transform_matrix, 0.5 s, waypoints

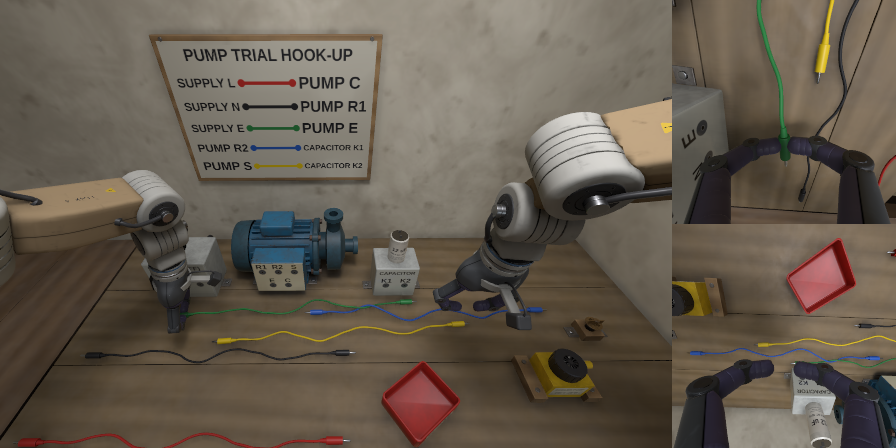R 399 -219 955, 15 0 -99, 0 100 0, 19, tips 0 -18 130, 0 18 130. L 465 324 827, -2 15 -99, -98 -18 0, 5, tips 0 11 129, 0 -10 130. Base. Head 0 40. Camera 104 0 1392, 76 0 -65, 0 -100 0
right matrix: -0.989 -0.002 0.151 0.399 -0.002 1.000 0.002 -0.219 -0.151 0.002 -0.989 0.955; gripper: 0.019; thumb: 0.000 -0.018 0.130; index: 0.000 0.018 0.130
left matrix: 0.175 -0.984 -0.022 0.465 -0.973 -0.176 0.146 0.324 -0.148 -0.004 -0.989 0.827; gripper: 0.005; thumb: 0.000 0.011 0.129; index: 0.000 -0.010 0.130
base: 0.000 0.000 0.000
head: -0.001 0.699

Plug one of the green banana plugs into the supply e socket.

right matrix: -0.989 -0.002 0.151 0.399 -0.001 1.000 0.002 -0.220 -0.151 0.002 -0.989 0.955; gripper: 0.020; thumb: 0.000 -0.019 0.130
left matrix: -0.064 -0.990 0.124 0.462 -0.968 0.092 0.232 0.312 -0.241 -0.105 -0.965 0.936; gripper: 0.000; thumb: 0.000 -0.006 0.117; index: 0.000 0.016 0.109
